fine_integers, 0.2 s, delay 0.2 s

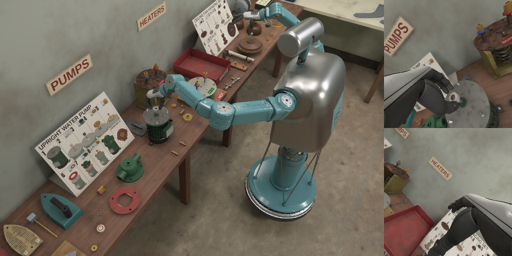R 542 -270 338, 41 9 -91, 89 19 42, 96, tips 15 -12 123, 21 106 124, 4 106 125. L 653 441 225, 4 2 -100, -94 -33 -4, 30, tips 15 -25 124, 24 -70 126, 7 -69 125. Base. Camera -118 1330 1347, 36 -57 -74, -85 -53 0
54244,-26973,33841,17789,21992,4868,9600,1504,-1201,12308,2121,10565,12425,405,10633,12533,65266,44111,22532,-25381,17931,-319,2967,1494,-2470,12417,2373,-6964,12588,651,-6910,12494,0,0,0

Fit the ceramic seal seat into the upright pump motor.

54242,-26960,33845,17788,21992,4866,9600,1500,-1198,12309,2123,10560,12426,403,10630,12534,65263,44124,22941,-25390,17946,-318,2984,1508,-2442,12421,2371,-6924,12587,648,-6878,12493,0,5,1
